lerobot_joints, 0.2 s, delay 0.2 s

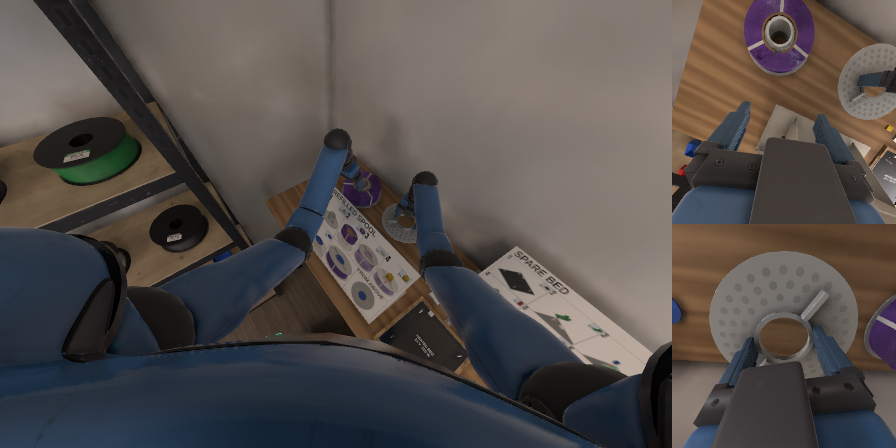R joints -2 38 52 0 -89 -148, 648 -196 952, 0 0 -100, 50 87 0, 80. L joints -13 39 74 5 -97 -15, 686 59 1099, 26 -15 -95, -49 -87 0, 92. Torso joints 817. Base. Camera 98 11 1729, 53 9 -85, 16 -99 0
{"right_j1.pos": -2.0, "right_j2.pos": 37.7, "right_j3.pos": 51.6, "right_j4.pos": -0.2, "right_j5.pos": -89.3, "right_j6.pos": -147.9, "right_grip.pos": 86, "left_j1.pos": -12.7, "left_j2.pos": 38.7, "left_j3.pos": 74.5, "left_j4.pos": 5.0, "left_j5.pos": -96.5, "left_j6.pos": -15.2, "left_grip.pos": 97, "t1.pos": 816.8, "forward.pos": 0.0, "left.pos": 0.0, "turn_left.pos": 0.0}

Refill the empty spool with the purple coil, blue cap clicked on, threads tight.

{"right_j1.pos": -2.3, "right_j2.pos": 37.4, "right_j3.pos": 54.1, "right_j4.pos": -0.2, "right_j5.pos": -91.4, "right_j6.pos": -151.3, "right_grip.pos": 68, "left_j1.pos": -12.7, "left_j2.pos": 38.6, "left_j3.pos": 74.7, "left_j4.pos": 5.0, "left_j5.pos": -96.6, "left_j6.pos": -15.2, "left_grip.pos": 97, "t1.pos": 816.9, "forward.pos": -0.1, "left.pos": 0.0, "turn_left.pos": 0.0}
